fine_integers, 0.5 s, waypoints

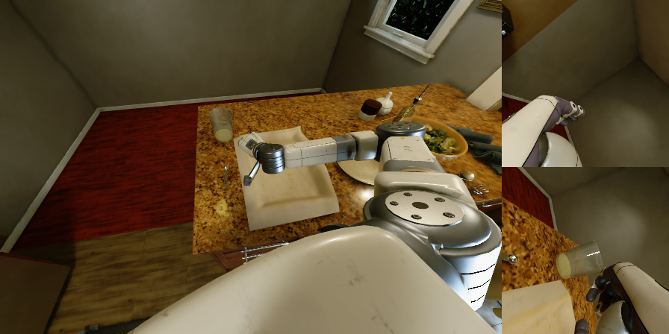R 539 -263 1059, 44 -39 -81, 87 41 28, 14, tips 18 27 106, 17 67 108, 6 43 74, -10 40 66, -21 39 59. L 379 431 1469, 81 -58 5, -58 -81 3, 96, tips 15 12 123, 21 -106 124, 4 -106 125, -13 -107 122, -28 -104 102. Base. Head -28 52. Camera 114 -36 1562, 54 -29 -79, -47 -88 0
53924,-26289,105870,14373,20577,-975,1381,1753,2657,10642,1726,6749,10764,626,4328,7419,-970,4005,6631,-2101,3899,5935,37903,43099,146899,18143,-5495,18879,9600,1502,1197,12309,2111,-10564,12424,397,-10618,12530,-1257,-10690,12154,-2814,-10437,10222,0,0,0,-4897,9091

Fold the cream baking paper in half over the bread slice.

54054,-26204,105807,14368,20593,-978,1386,1747,2658,10635,1706,6738,10777,624,4344,7375,-975,4006,6637,-2075,3891,5939,38096,43211,146806,18158,-5473,18867,9600,1501,1196,12309,2111,-10563,12425,397,-10617,12531,-1257,-10692,12153,-2815,-10437,10222,49,6,-2287,-4885,9088
